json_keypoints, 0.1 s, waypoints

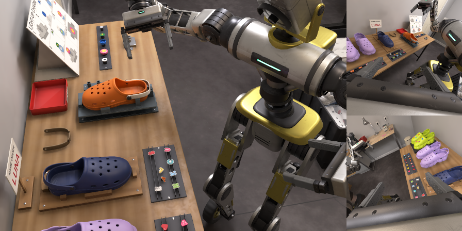R 297 -282 1213, 46 72 -52, 76 -62 -18, 110. L 318 227 1164, 3 -90 -43, -100 -5 5, 110. Base. Camera 892 376 1830, -51 -49 -71, -68 73 -1
{"right": {"points": [241.7, -367.6, 1275.9, 247.9, -241.1, 1225.0, 347.0, -322.1, 1201.9]}, "left": {"points": [314.5, 335.7, 1214.8, 252.9, 223.8, 1166.8, 382.6, 230.5, 1160.8]}, "base": [0.0, 0.0, 0.000]}

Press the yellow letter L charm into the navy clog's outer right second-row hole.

{"right": {"points": [248.8, -362.4, 1265.3, 255.0, -235.9, 1214.3, 354.1, -316.9, 1191.2]}, "left": {"points": [314.5, 335.8, 1214.8, 252.9, 223.9, 1166.7, 382.6, 230.6, 1160.7]}, "base": [-0.5, 0.0, 0.000]}
